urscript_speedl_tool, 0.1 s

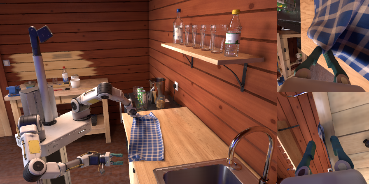R -128 769 1025, 100 0 -4, 0 100 0, 36. L -55 720 1519, 7 74 67, 0 67 -74, 2. Camera 1678, -1 32 95, 100 3 0

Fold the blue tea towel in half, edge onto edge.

speedl(in_tool([0.000, 0.000, 0.000, 0.00, 0.00, 0.00]), a=5) # right
rq_move(129) # right
speedl(in_tool([-0.004, 0.046, -0.005, -0.72, -0.01, -0.04]), a=5) # left
rq_move(255) # left
